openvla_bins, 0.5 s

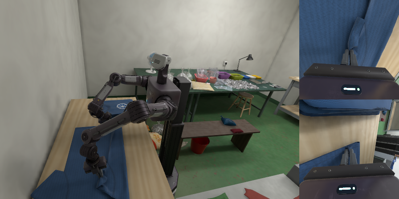R -316 215 1318, 60 61 52, 76 -64 -13, 4. L -284 437 874, 12 85 51, 96 -23 16, 4. Base. Camera 852, 9 -88 -46

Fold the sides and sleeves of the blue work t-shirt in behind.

127 130 129 128 130 125 0 126 135 131 129 128 128 0 128 128 128
